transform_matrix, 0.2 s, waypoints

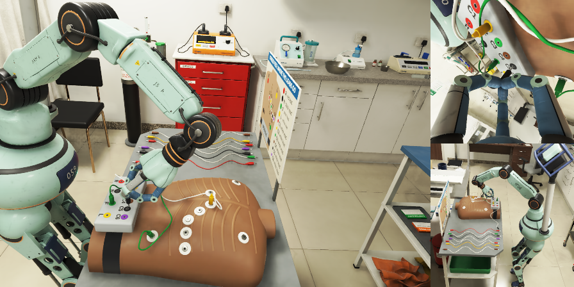R 364 -288 160, -70 -7 -71, 38 -88 -28, 0, tips 0 -9 133, 6 3 131, -7 6 133. Base. Camera 538 -828 631, 5 86 -50, 100 -2 6
matrix: 0.605 0.382 -0.699 0.364 0.470 -0.880 -0.074 -0.288 -0.643 -0.284 -0.711 0.160; gripper: 0.000; thumb: 0.000 -0.009 0.133; index: 0.006 0.003 0.131; middle: -0.007 0.006 0.133
base: 0.000 0.000 0.000

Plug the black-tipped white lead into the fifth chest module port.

matrix: 0.604 0.382 -0.699 0.362 0.470 -0.880 -0.075 -0.289 -0.644 -0.283 -0.711 0.158; thumb: 0.000 -0.003 0.129; index: 0.000 0.000 0.127; middle: 0.002 -0.001 0.126
